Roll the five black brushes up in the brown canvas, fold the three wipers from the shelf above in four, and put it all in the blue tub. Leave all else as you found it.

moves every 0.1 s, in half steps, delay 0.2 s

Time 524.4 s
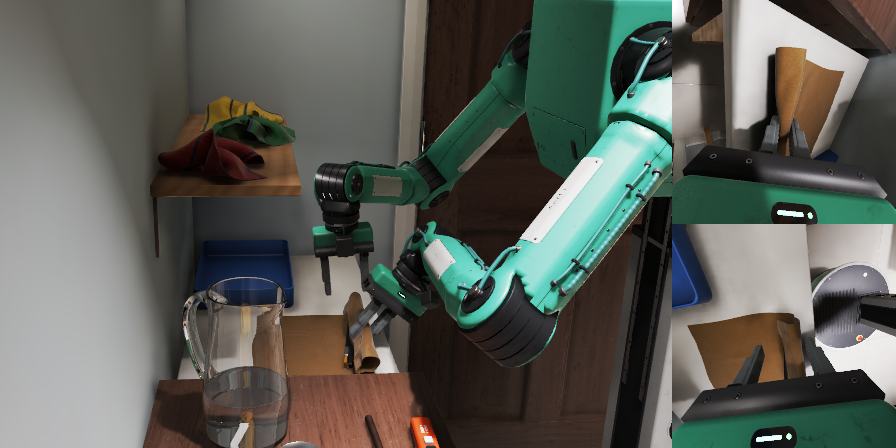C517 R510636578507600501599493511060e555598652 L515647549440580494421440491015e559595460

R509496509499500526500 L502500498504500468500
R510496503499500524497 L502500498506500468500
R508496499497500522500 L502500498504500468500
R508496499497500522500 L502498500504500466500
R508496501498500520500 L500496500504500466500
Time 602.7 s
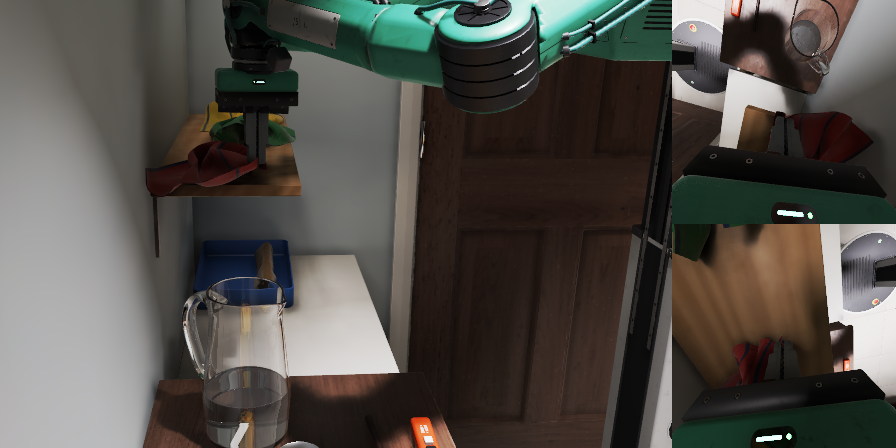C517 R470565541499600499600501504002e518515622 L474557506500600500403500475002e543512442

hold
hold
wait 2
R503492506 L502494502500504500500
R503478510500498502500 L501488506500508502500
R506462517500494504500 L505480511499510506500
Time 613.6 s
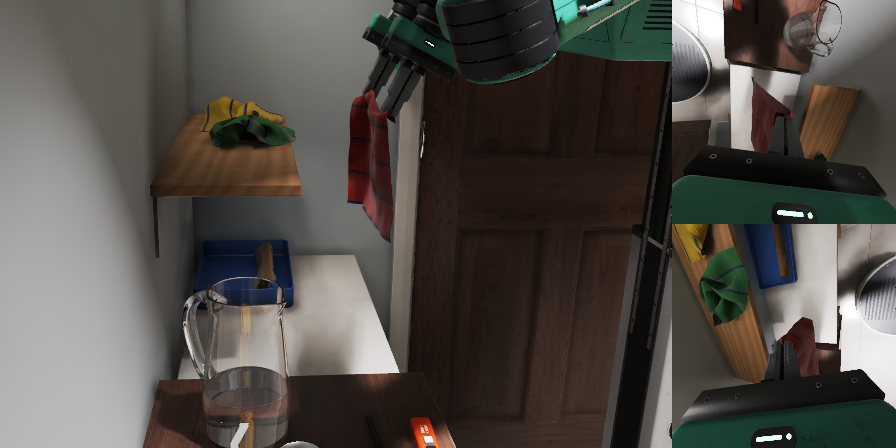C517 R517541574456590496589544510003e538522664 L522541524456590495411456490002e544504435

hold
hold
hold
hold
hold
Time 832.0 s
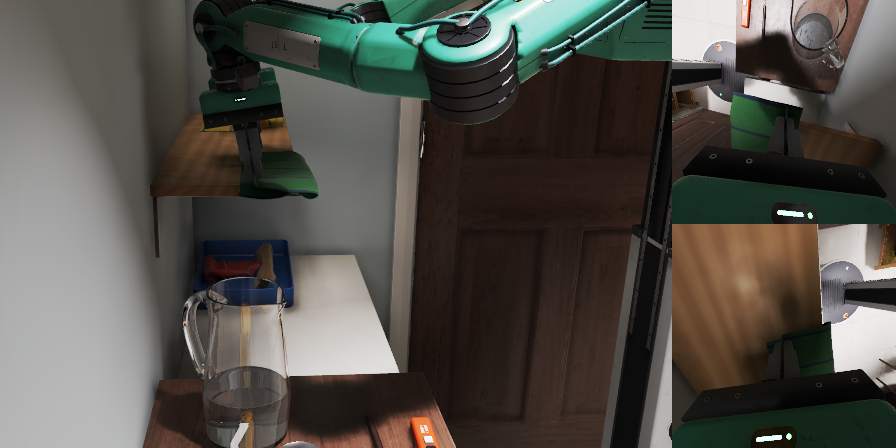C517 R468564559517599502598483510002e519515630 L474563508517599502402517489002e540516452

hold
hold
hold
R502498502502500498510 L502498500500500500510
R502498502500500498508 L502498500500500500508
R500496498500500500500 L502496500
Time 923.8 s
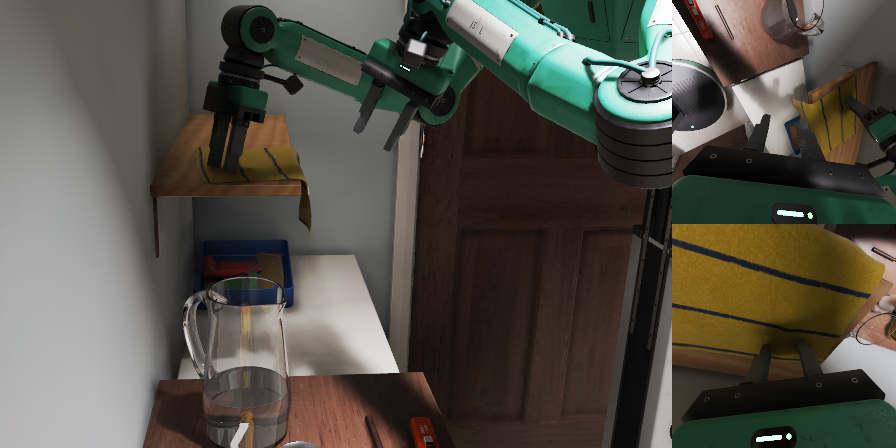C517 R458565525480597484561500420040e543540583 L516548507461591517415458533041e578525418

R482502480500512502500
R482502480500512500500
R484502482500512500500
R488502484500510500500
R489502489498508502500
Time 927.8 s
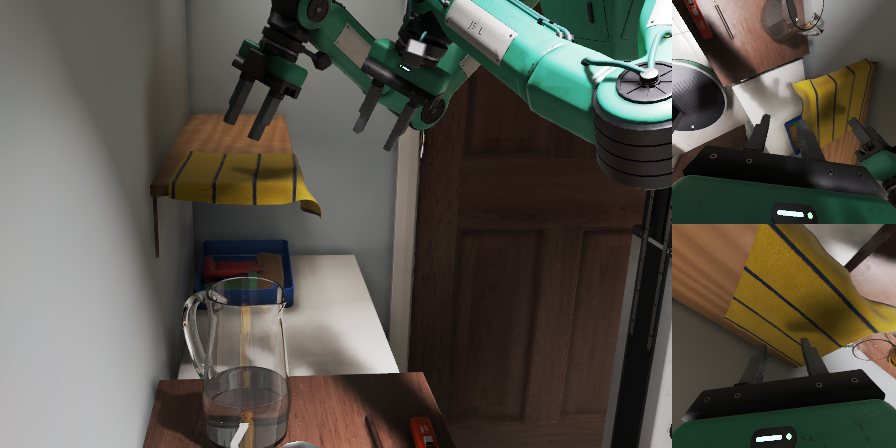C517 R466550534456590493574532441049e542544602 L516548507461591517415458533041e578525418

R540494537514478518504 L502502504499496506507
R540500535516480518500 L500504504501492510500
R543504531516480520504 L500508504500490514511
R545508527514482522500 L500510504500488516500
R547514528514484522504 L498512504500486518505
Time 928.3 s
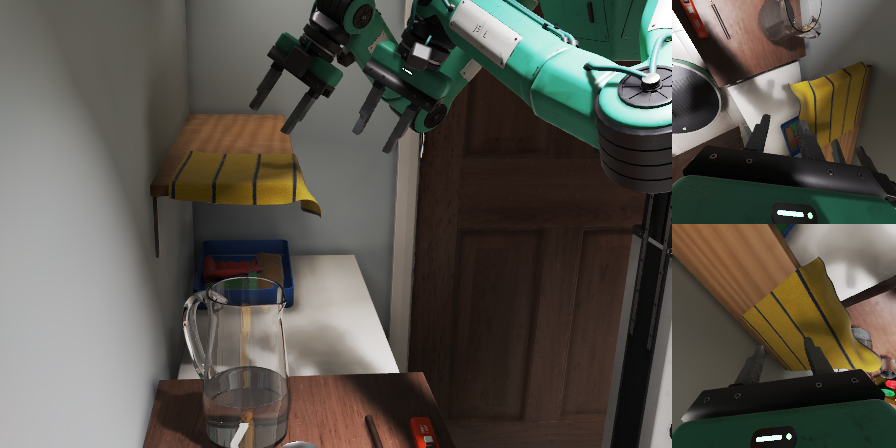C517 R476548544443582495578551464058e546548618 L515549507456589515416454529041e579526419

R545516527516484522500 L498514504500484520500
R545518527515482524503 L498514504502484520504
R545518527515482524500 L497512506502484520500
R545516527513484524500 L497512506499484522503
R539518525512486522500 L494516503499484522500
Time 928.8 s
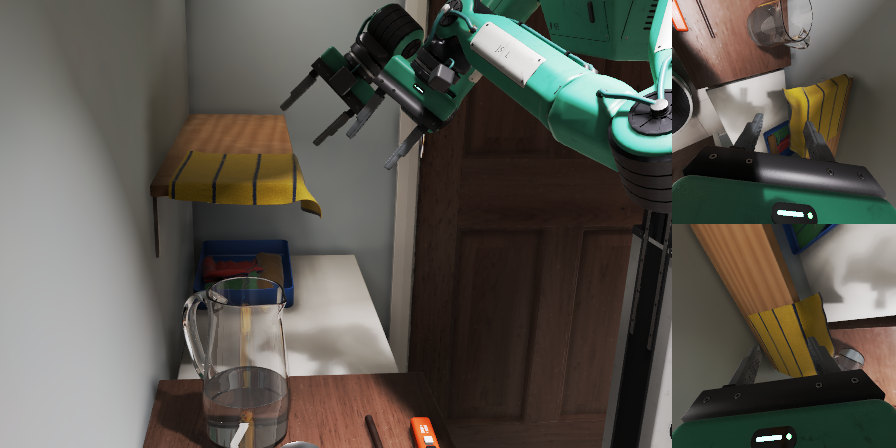C517 R488552551428569495569571485069e553551635 L514553507440580509422440518060e585532421

R534522520512488522500 L492520503501484522504
R526528515510490519500 L488524503501486524500
R519532512506492517500 L483528504503486527504
R511536507502496514500 L479530504503486527500
R505536505500498514500 L477534503503488529500
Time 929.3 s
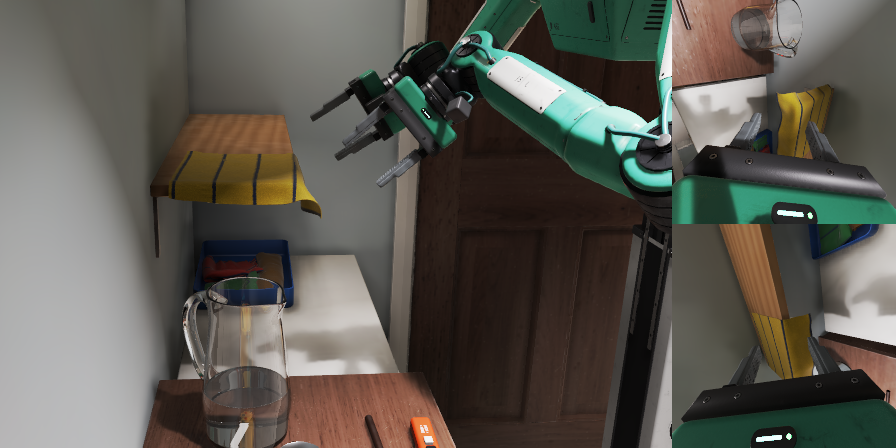C517 R498558556416553492553585502069e562551650 L512558508424565499435424506067e591540425

R502536502501498512500 L479532504503490527500
R500528502499500510500 L483524504504492521500
R500522502499500508500 L488518503502494516500
R500514500 L492514501501496512500
R500506500500500502500 L498506502501498506500
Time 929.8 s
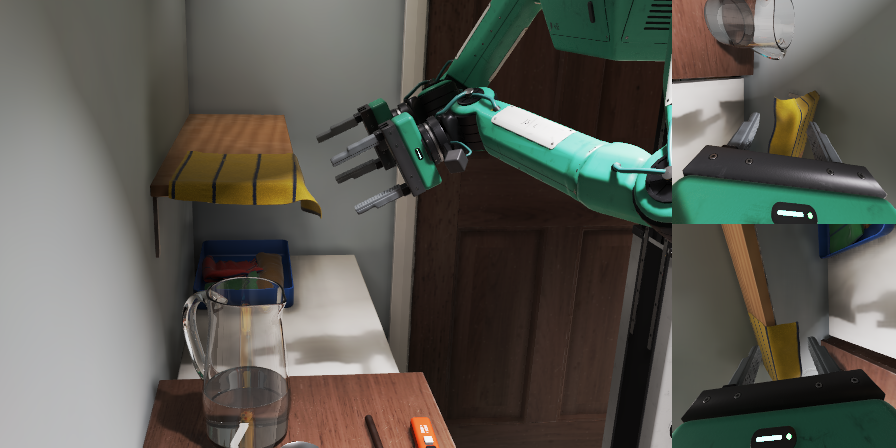C517 R499567557410543490542590504069e568552654 L506567509411546492454411497071e597547431

hold
hold
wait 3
L500498500
hold
hold
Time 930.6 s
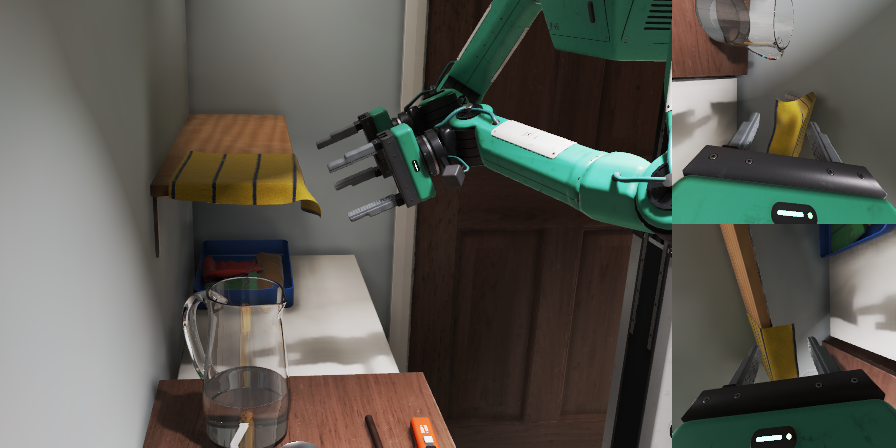C517 R499570557409541490540591504069e568552654 L504569509409541491460409496071e599548432

L502498500
hold
R502500500500500500513 L500498500500498500505
R496500500 L496498500
R490502501500500500521 L490500499500500500505
R482504500e484494496 L484504498
R474506499e481494494 L478506497
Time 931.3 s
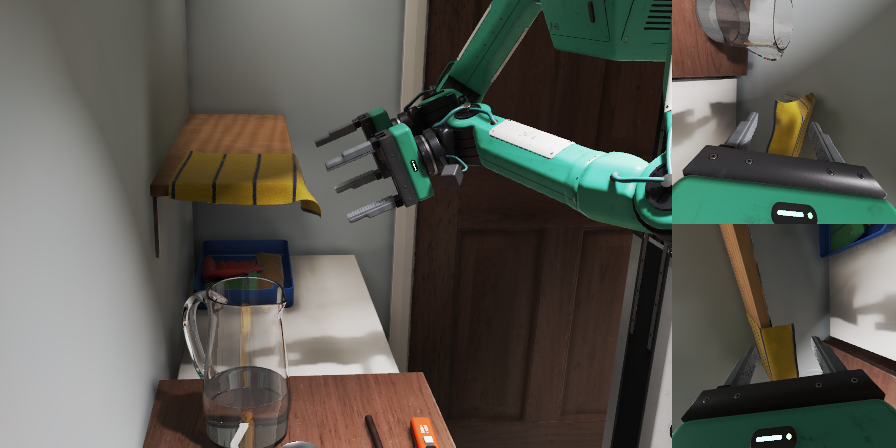C517 R499570557409541490540591504082e568552654 L503569509409541490459409495076e598548433

R466506496e481494490 L470504496
R462506496500500500497e481494490 L464504496500500500497
R462504498e479494489 L462502496
R464500498500500500496 L466498496500500500496
R474494497 L476494497500500500496
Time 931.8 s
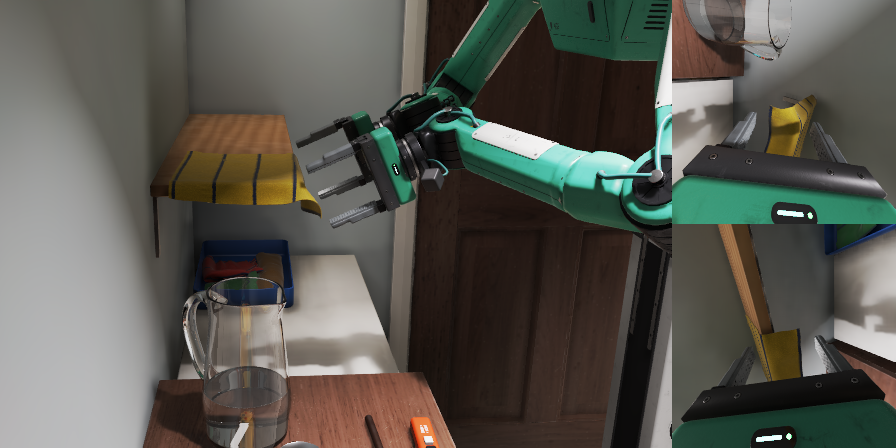C517 R490572556409541490540591504087e564551652 L496570508409541490459409496079e594548434

R488490499500500500496 L486492498500500500496
R504486500 L500488500500500500496
R514482502500500502496 L510484501500500500496
R522480503 L516484502500500502496
R526482503500500500496 L518486502500500502496
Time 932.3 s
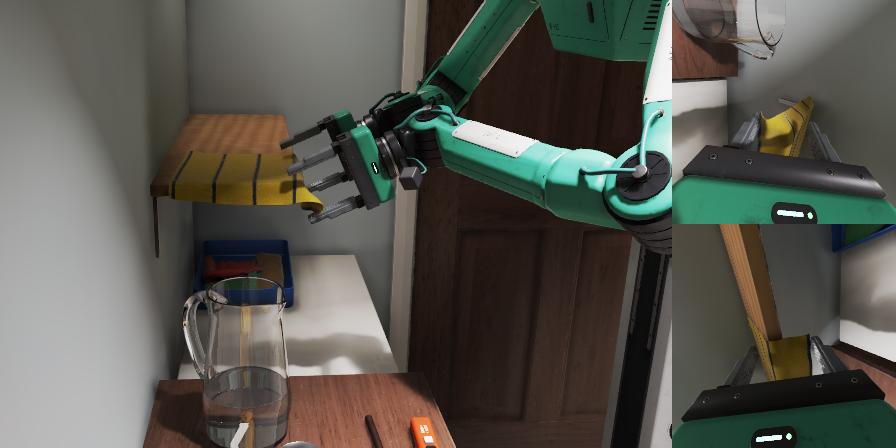C517 R484571556409541490541591504079e561550651 L490569507409541490459409495069e591547435

R522484503 L516488504500500500496e496494496
R516488504500500500496 L510490503500500500496
R508490501 L506492501500500500496
R504494500500500500496 L504492500500500500496
R504494500 L502492500500500500496
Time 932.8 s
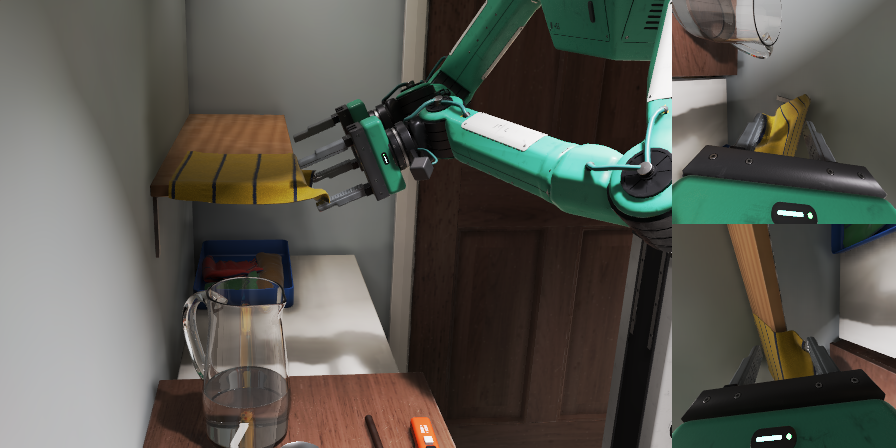C517 R489566556409541490540591504067e562550652 L493566508409540490460409495059e591546433

R504494502500500500496 L502494500500500500496
R504494502 L502496500500500500496
R502494500500500500496 L502496500500500500496
R502494500 L502496500500500500496
R502496500500500502496 L502496500500500500496
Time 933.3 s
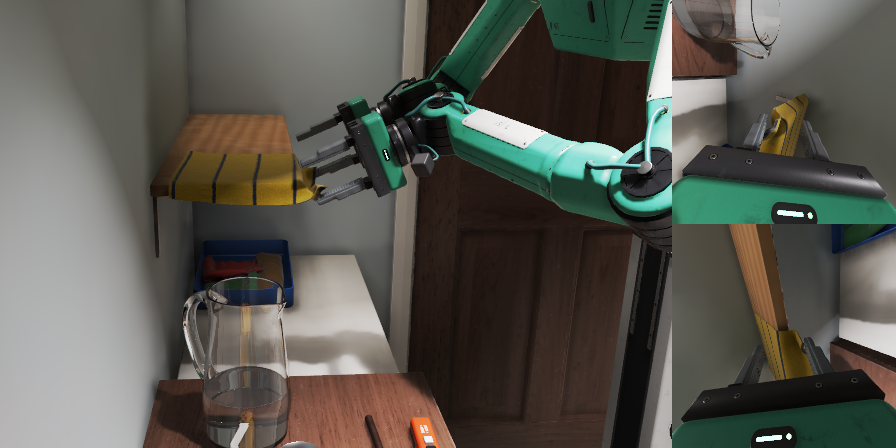C517 R490565556409541490541591504059e562550652 L493565508409541490459409495049e591546433

L502498500500500500496
R504498500500500500496 L502498502500500500496
L504498502500500500496
R502498502500500500496 L504498500500500500496
L502498500500500500496
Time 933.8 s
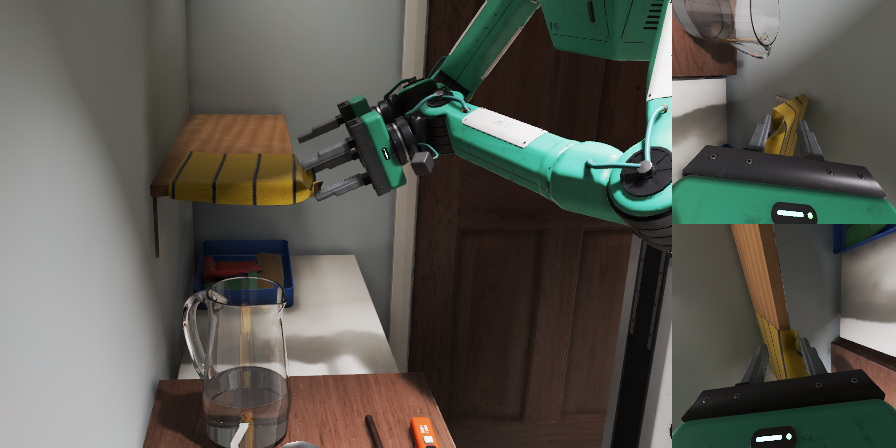C517 R490565556409540490540592504047e562550652 L493564508409541490459409495039e591546433

R502498500500500500496 L502498500500500502496
L502498500500500502496
R502498500500500500496 L502500500500500500496
L502498500500500500496
R502498500500500500496 L502498502500500500496
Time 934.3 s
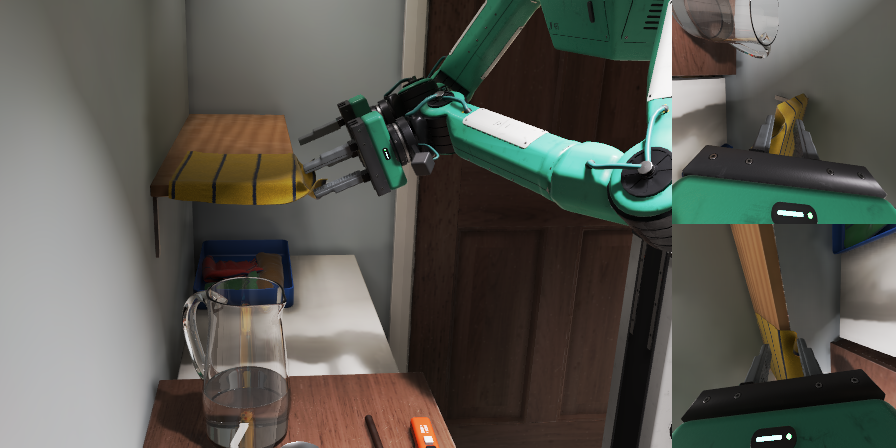C517 R490565556409541490540591504039e562550652 L493564508409540490460409495029e591546433

L502498502500500500496
R502498500500500500496 L502498500500500500496
L502498500500500500496
R502500502500500500496 L502498500500500500496
L502498500500500500496
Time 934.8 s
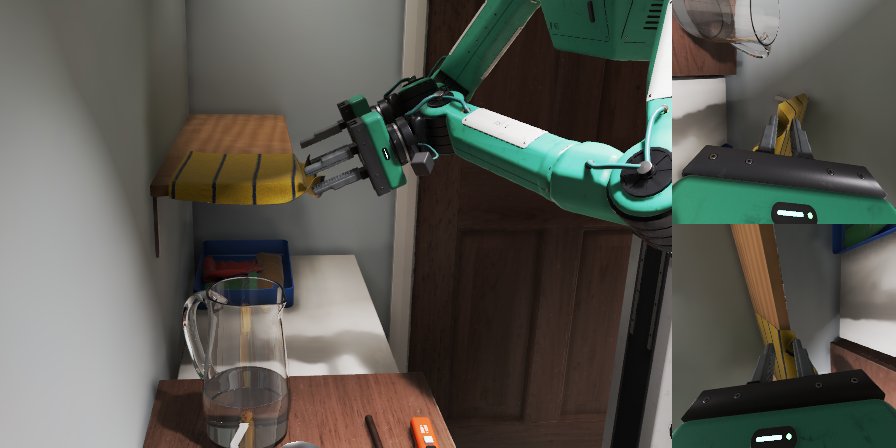C517 R490564556409541490540591504027e562550652 L493564508409541490460409495019e591546433

R504498500500500502496 L504498500500500500496
L504498500500500500496
R502498500500500500496
L502498502500500500497
R502498502500500500496
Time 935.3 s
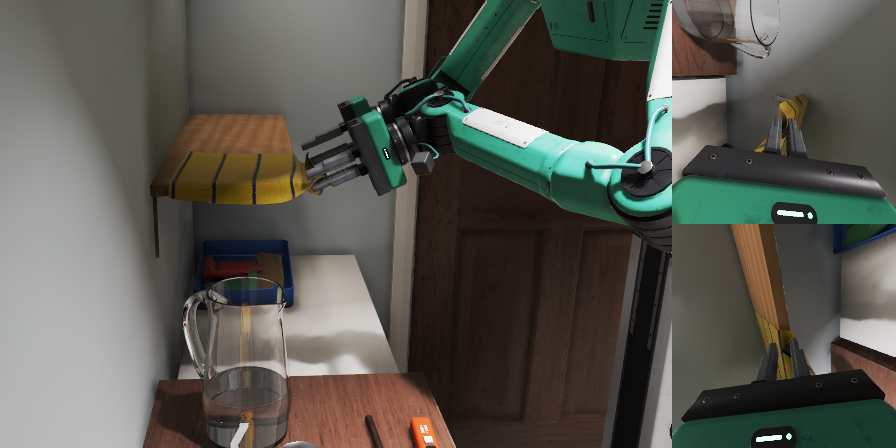C517 R490565556409540490540592504019e562550652 L493564507409541490459409495009e591546433

L502498500500500500497
R502498500500500500497
hold
R502498500500500500497 L502498500500500502505
hold
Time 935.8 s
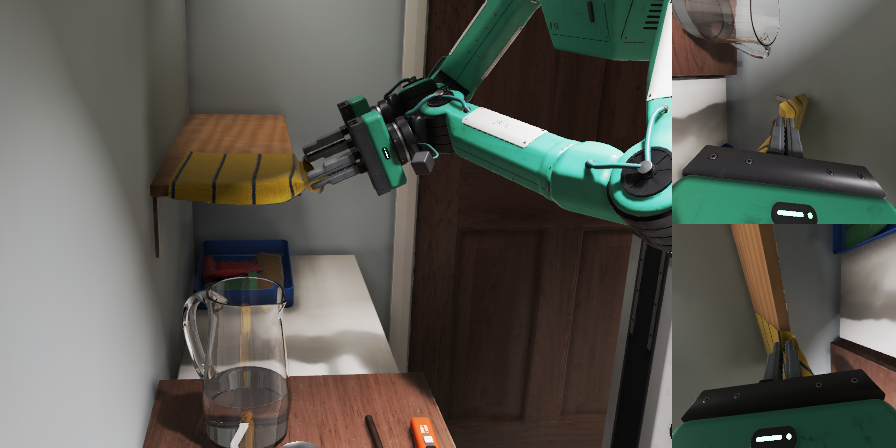C517 R490565556409541490540591505006e562550652 L493564508409541490459409495002e591546433

hold
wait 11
R506498501500500502500
R510500503
R514500504500500502500
R518500504500500504500
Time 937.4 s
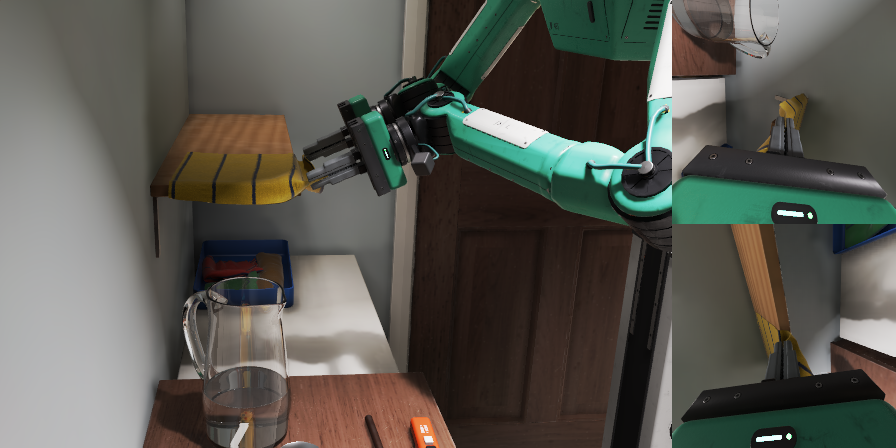C517 R490565556409540490540592504002e562550652 L493564507409540490460409495002e591546433

R522500505499500506500
R524502505499500506500
R522502503499500506500
R518500502
R514500504500500502500e500498502
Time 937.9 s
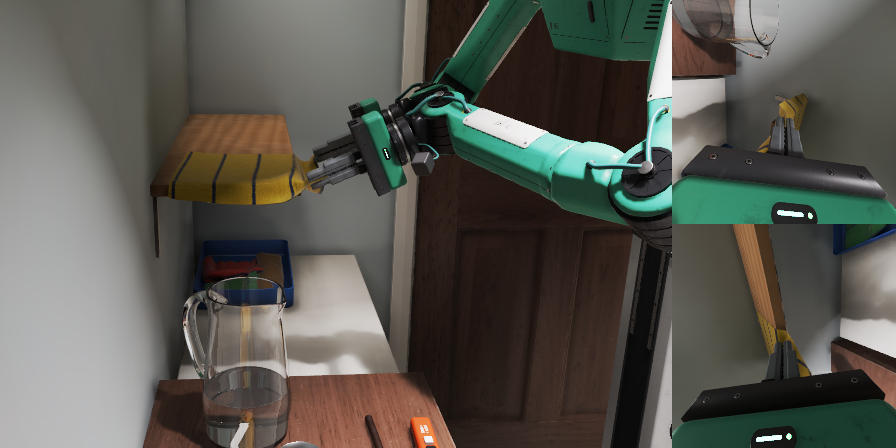C517 R495565557407537490536593504002e566551654 L493564507409540490460408495002e591546433

R510500503500500502500
R506500501500500502500
hold
hold
hold
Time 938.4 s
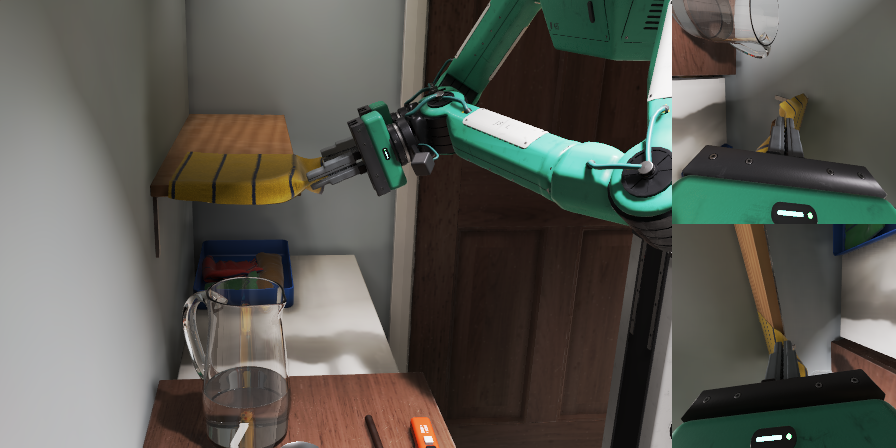C517 R497566558407534490534594504002e567551655 L493564507409540490460409495002e591546433

R504498500500500500516
R504500500500500502534
R506504501
R508506501500500504540
R508508499500500504540
R508514499499500506524
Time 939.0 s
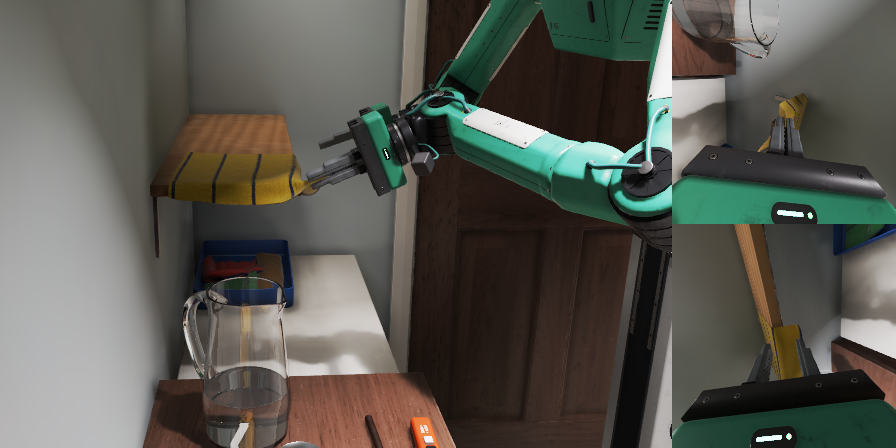C517 R498566558406534490533594504036e568552655 L493564507409540490460408495002e591546433

R508514501499500506500
R508514501499500506500
R506512501
R504510498500500502500
R502504500500500502500
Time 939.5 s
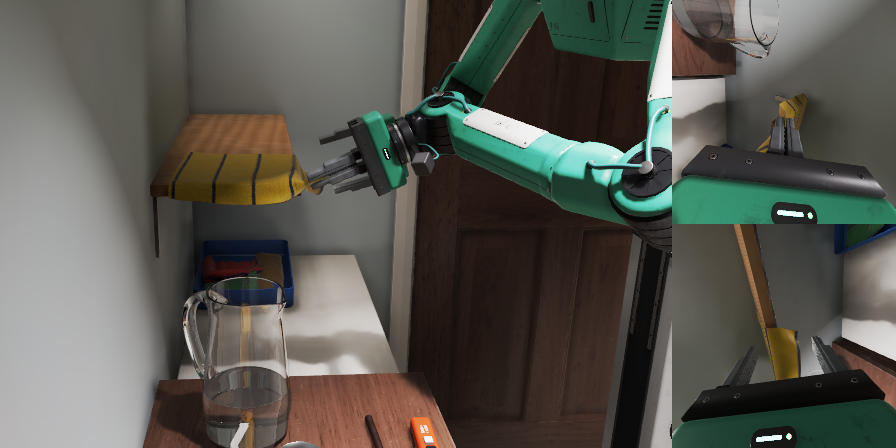C517 R500570558405529490529596503080e570553655 L493564507409540490460409495002e591546433

R502500500
hold
hold
hold
hold
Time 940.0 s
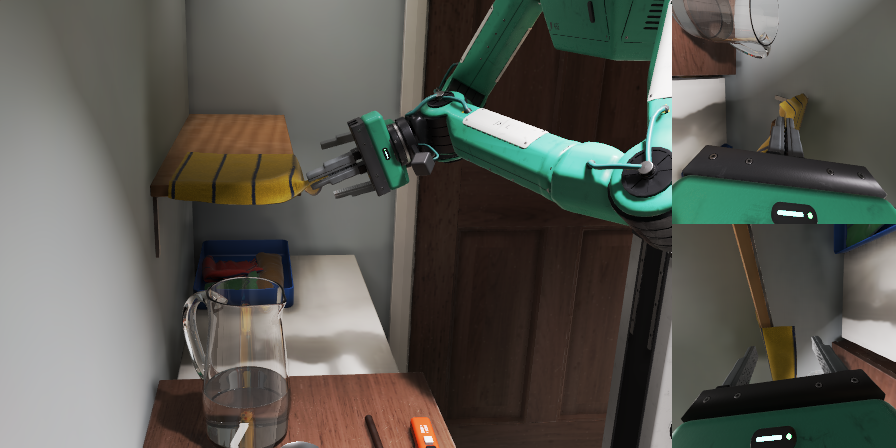C517 R500571557404528490527596503080e571553654 L493564507409540490460408495002e591546433

hold
hold
hold
hold
hold
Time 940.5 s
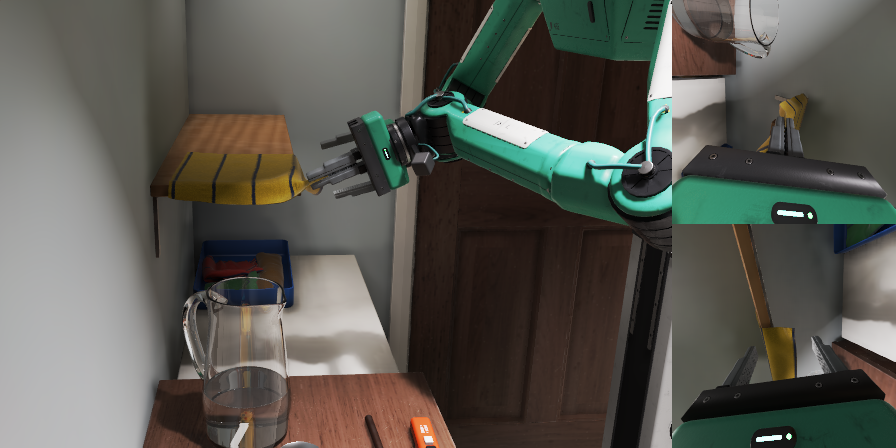C517 R500571557404528490527596503080e571553654 L493564507409540490460408495002e591546433

hold
hold
hold
hold
hold
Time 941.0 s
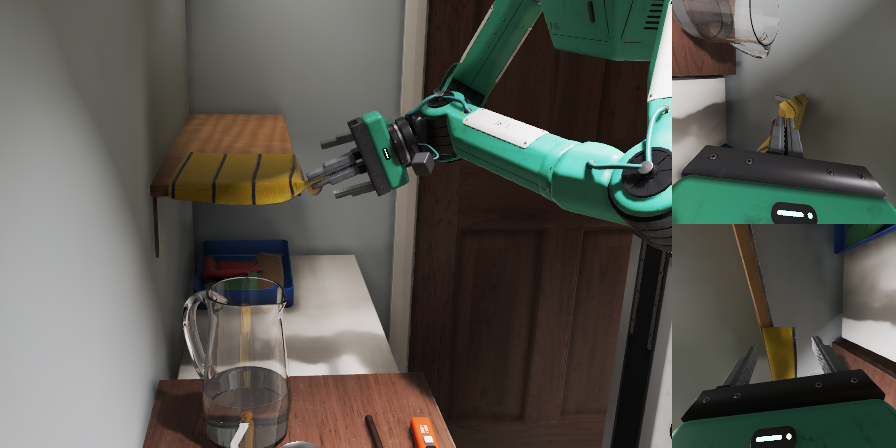C517 R500571557404528490527596503080e571553654 L493564507409540490460408495002e591546433

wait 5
R496498500500500502503
R490500501500500502505
R484500500
R480502500500500502500
R474502497500500504500
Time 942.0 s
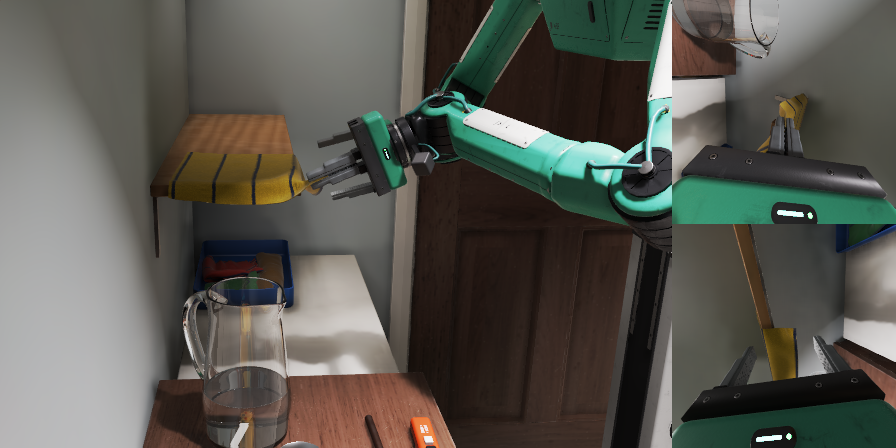C517 R498572557404527490527596503085e570553654 L493564507409540490460408495002e591546433

R470502496
R468500498500500502500e477492491
R466500498500500502500
R466500498 L502500502
R468498498
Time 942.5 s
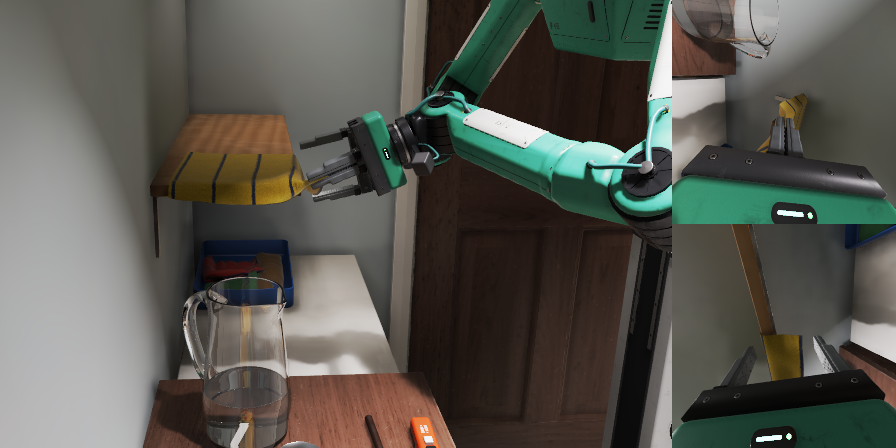C517 R490572556404524490524597502085e567552652 L493564507409540490460408495002e591546433

R472496497
R478496497
R484496498
R492496499500500502490
R502494502
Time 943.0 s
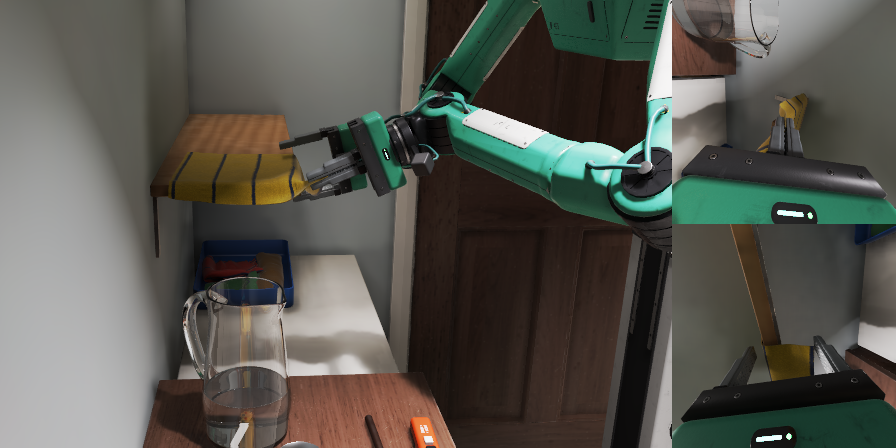C517 R481572556404524490524597503085e563551650 L493564508409540490460408495002e591546433

R510494503500500500481
R518492502
R524490503500500500475
R530486504
R534488504500500500490
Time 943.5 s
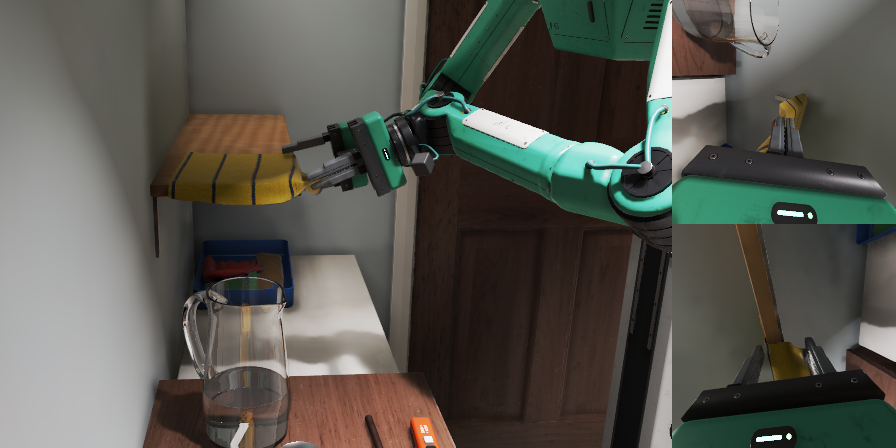C517 R483571556403524490524597502051e563551650 L493564508409540490460408495002e591546433

R532488504500500498490e503500508 L502498500
R526486503500500496490
R520484502500500496490
R516486502500500496500
R510488501501500494500
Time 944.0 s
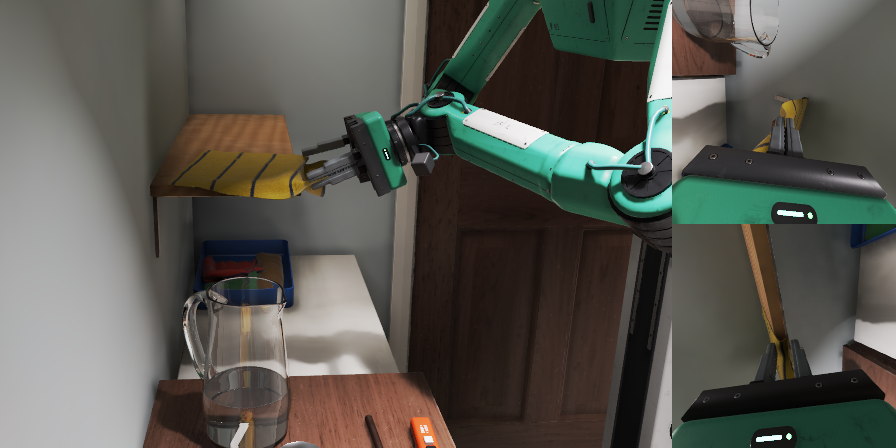C517 R490567556404526490525597503016e565551653 L493564508409540490460409495002e591546433

R506490501501500494500
R504494500500500496500
R504496500500500498500
R502496500500500498500
hold
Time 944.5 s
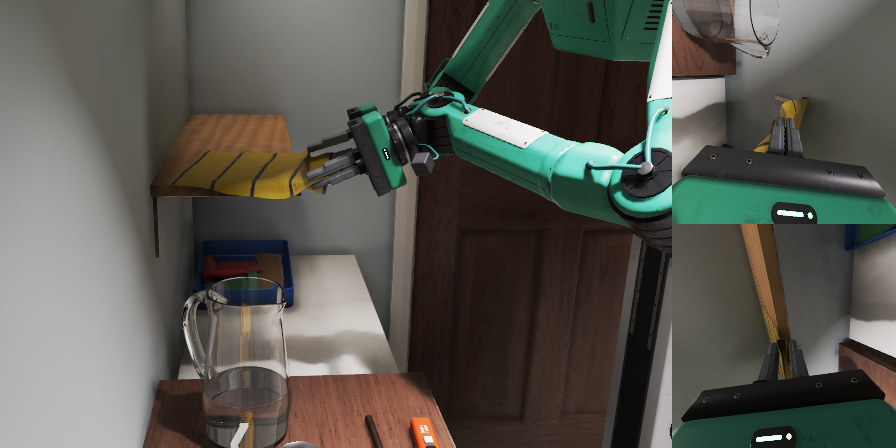C517 R492565557405530490530595503016e565551653 L493564508409540490460408495002e591546433

hold
hold
R504498500500500500497
R506498501500500498496
R508496501500500496500
R510494501501500494497
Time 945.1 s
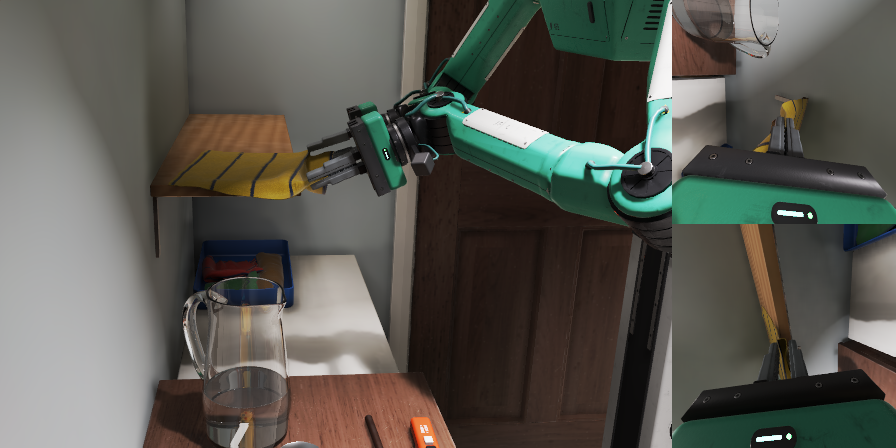C517 R492565557405531490531595503012e565551653 L493564508409540490460408495002e591546433

R510492503501500494500
R508492503501500494497
R508494501
R506496501498500496505
R504498500
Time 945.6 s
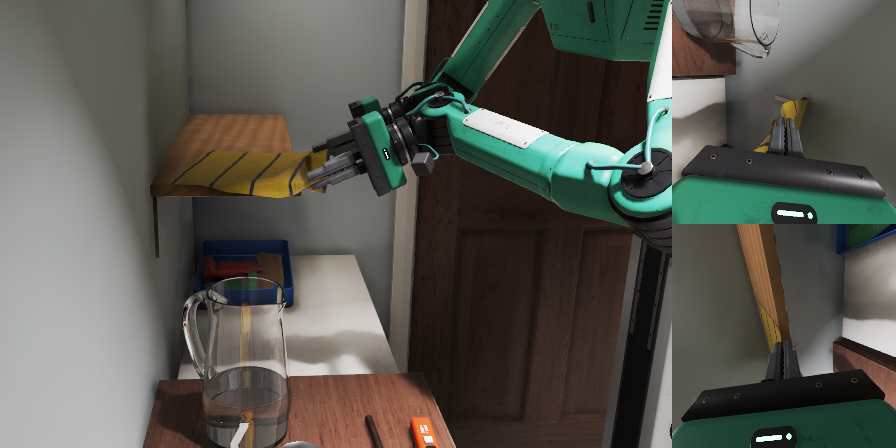C517 R494564557407536490536593504003e564551653 L493564508409540490460408495002e591546433

hold
hold
R502498500500500502497
R504498500500500500497
R504498500
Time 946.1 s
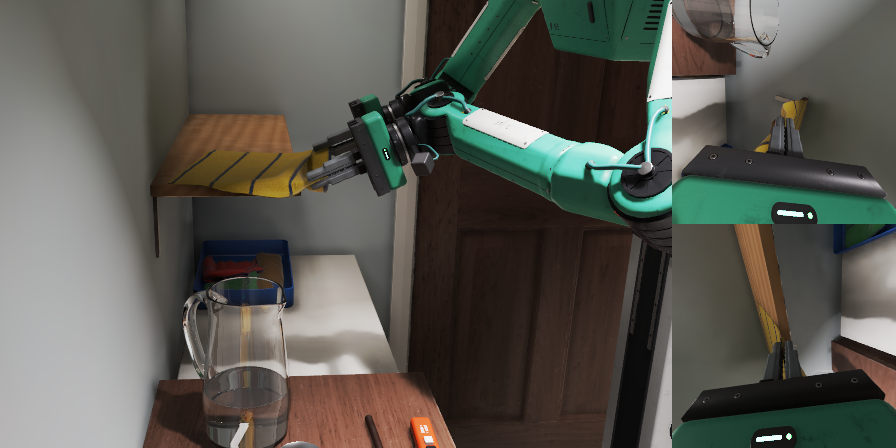C517 R494563557408537490537593504005e564551653 L493564508409540490460408495002e591546433

hold
hold
hold
R502498500500500502505
hold
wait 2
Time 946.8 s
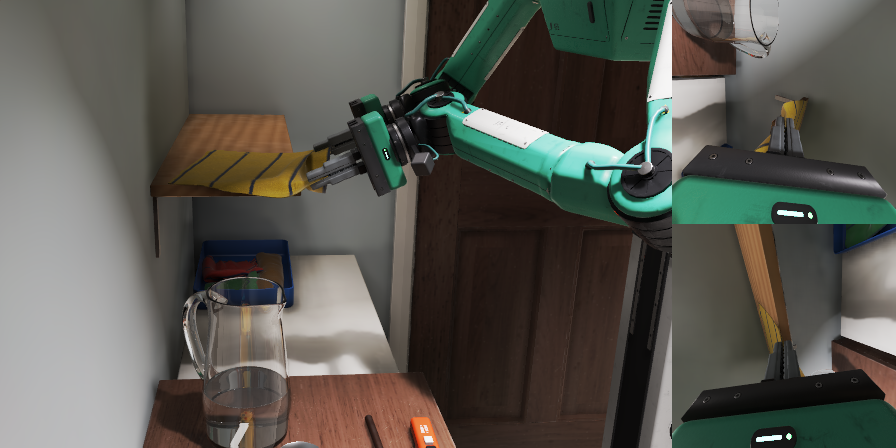C517 R494563557408537490537593504002e564551653 L493564508409540490460408495002e591546433

R500498502
R496498500
R492498499
R488500499500502498500
R488500499
R488500497502500500500
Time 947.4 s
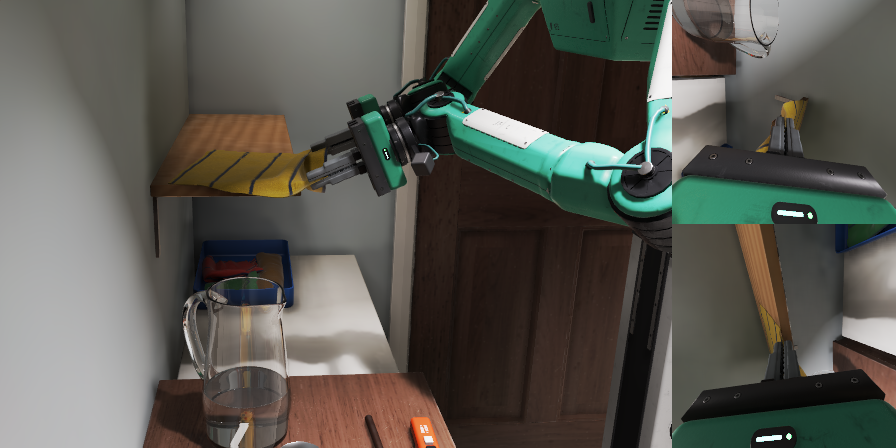C517 R493563557408537490537593504002e564551653 L493564508409540490460408495002e591546433

R490500497
R494498499
hold
hold
hold
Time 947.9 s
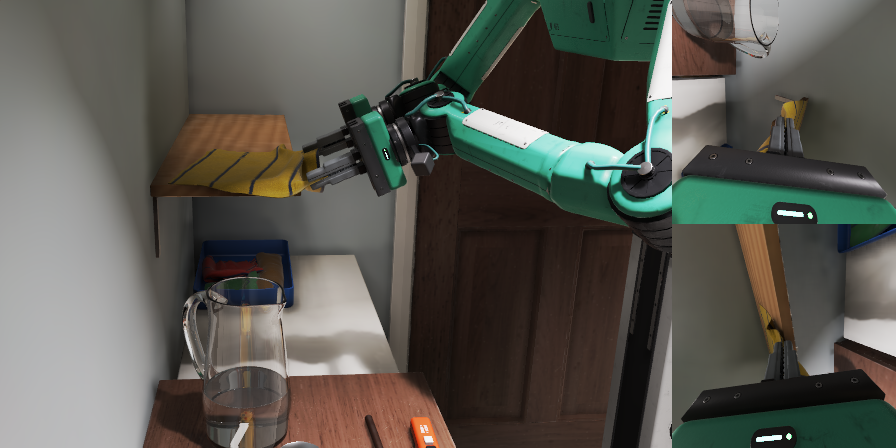C517 R490564556408538491537593504002e562551651 L493564508409540490460408495002e591546433

R504502500500500500517
R504504500500500502537
R506506501498500504500
R508508501497500506526
R514512502499498512500
R520516504498498516509
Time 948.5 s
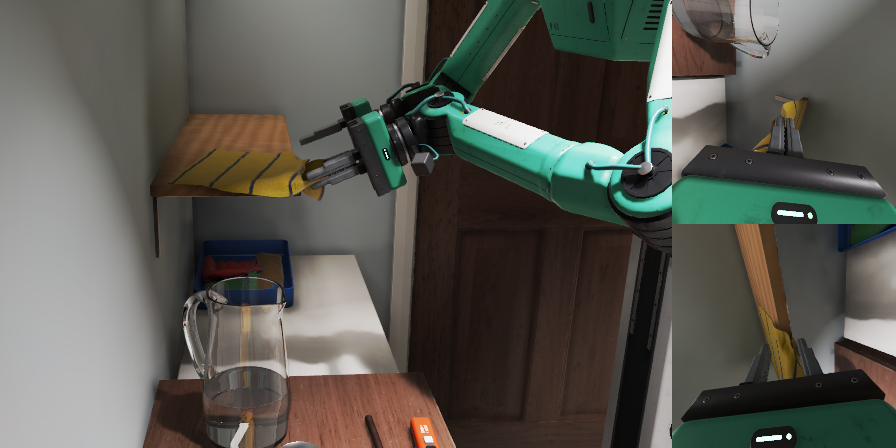C517 R490565556407536490536593503048e563551652 L493564508409540490460409495002e591546433

R526520505498500520500e521506507
R532524504497500524500e524508503
R536526504497500528500e530512502
R538528506496500532500e530514498
R536532504498500534500e525514491
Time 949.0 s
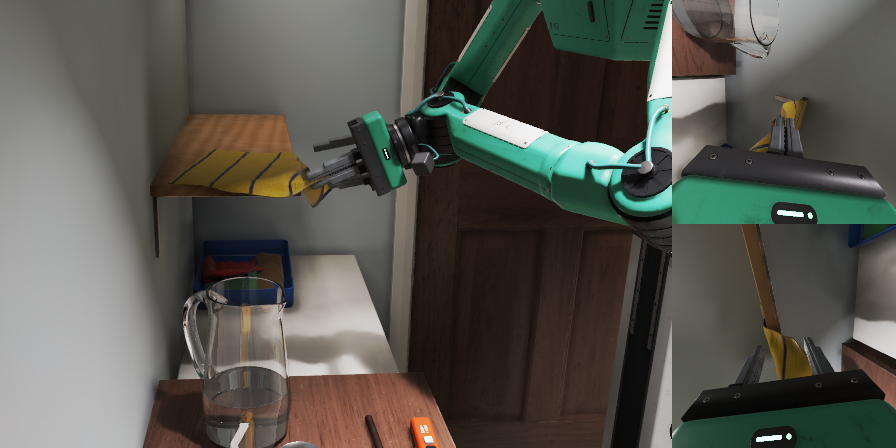C517 R496571557402518489518598502058e569553653 L493564508409540490460408495002e591546433

R530532504498502534503e518514484
R524532503496500532500
R518534502496500532500
R514530502497500528500
R512524501497500524500
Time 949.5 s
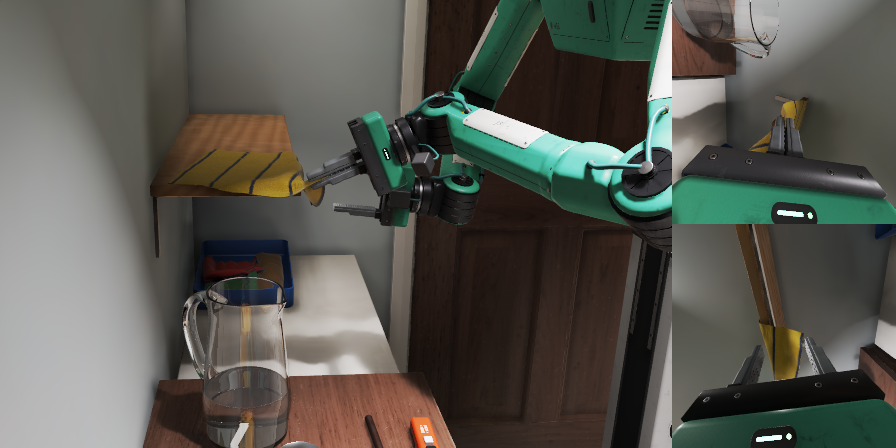C517 R504580557401487489487599498061e575556651 L493564508409540490460409495002e591546433

R508516503498500518500
R506512501499500512500
R504506500499500506500
hold
hold
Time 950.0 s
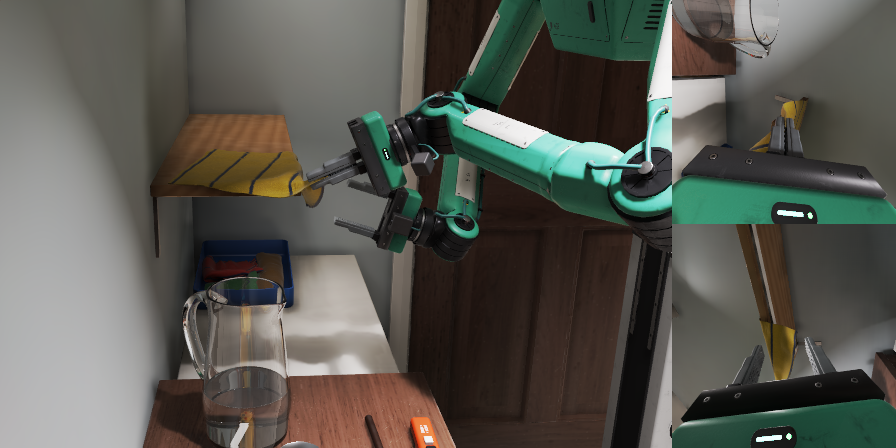C517 R506585557405469490470595496061e576559644 L493564508409540490460408495002e591546433

hold
hold
R502498502
R502500504
hold
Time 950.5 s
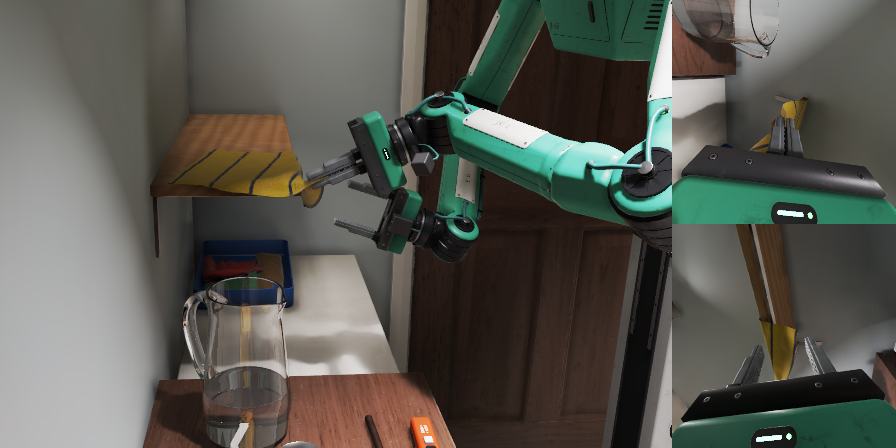C517 R506586558405469490470595496061e576559644 L493564508409540490460408495002e591546433

hold
R502498500
hold
R500498500500500502497
R498500498500502504500
